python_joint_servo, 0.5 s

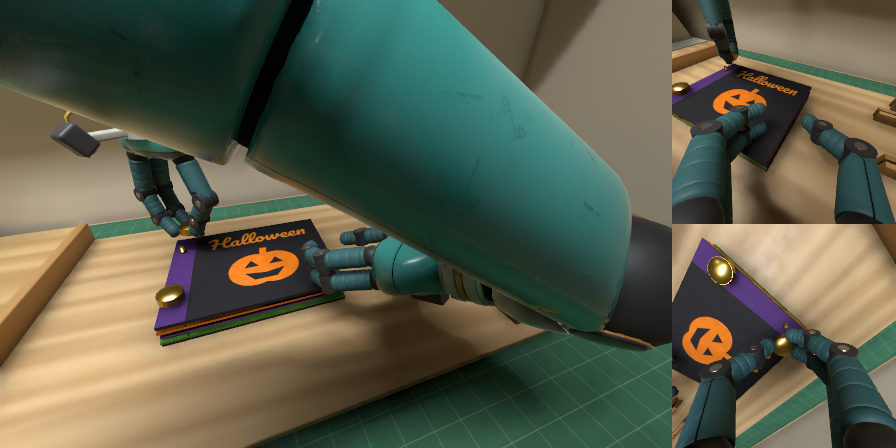R joints 100 14 -84 52 -85 80 -169, 538 56 72, -1 0 -100, 70 72 -1, 13, tips 0 -18 145, 12 10 146, -12 14 147. L joints 97 -15 -107 65 -139 108 46, 451 -113 55, 83 43 -36, 45 -89 -1, 38, tips 0 28 146, 12 -27 147, -12 -27 147. Torso joints 470. Base. Head -19 30. Camera 193 -29 245, 82 -28 -50, -32 -95 0
right.servo_j([1.738, 0.248, -1.472, 0.900, -1.481, 1.390, -2.947])
right.gripper.move(0.013)
right.move_thumb(0.000, -0.018, 0.145)
right.move_index(0.012, 0.010, 0.146)
right.move_middle(-0.012, 0.014, 0.147)
left.servo_j([1.702, -0.271, -1.876, 1.137, -2.423, 1.893, 0.800])
left.gripper.move(0.038)
left.move_thumb(0.000, 0.028, 0.146)
left.move_index(0.012, -0.027, 0.147)
left.move_middle(-0.012, -0.027, 0.147)
torso.move(0.470)
base.move(0.000, 0.000, 0.000)
head.move(-0.324, 0.525)

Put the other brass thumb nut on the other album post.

right.servo_j([1.739, 0.233, -1.470, 0.862, -1.480, 1.391, -2.977])
right.gripper.move(0.000)
right.move_thumb(0.000, 0.007, 0.133)
right.move_index(0.012, -0.008, 0.137)
right.move_middle(-0.012, -0.011, 0.135)
left.servo_j([1.698, -0.270, -1.875, 1.139, -2.423, 1.885, 0.807])
left.move_middle(-0.012, -0.026, 0.147)
